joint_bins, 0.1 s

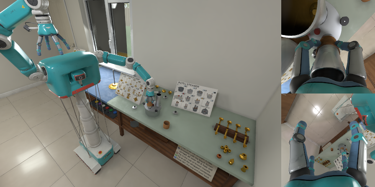R joints 150 55 -107 68 143 -116 -46, 364 -210 787, 0 0 -100, 0 100 0, 126, tips 0 -73 123, 72 0 123, 0 72 123, -72 0 123. L joints 71 48 -92 48 -77 65 0, 573 408 188, 1 0 -100, 98 -20 1, 52, tips 0 32 122, 33 0 122, 0 -34 122, -33 0 122. Torso joints 598. Base. Camera 1148 -481 970, -51 66 -55, 79 61 0

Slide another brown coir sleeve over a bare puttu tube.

128 128 128 128 128 128 128 255 128 128 128 128 128 128 128 128 128 128 128 128 128 128 128 128 128 128 128 79 128 142 134 148 128 137 128 108 137 108 128 137 128 128 128 128
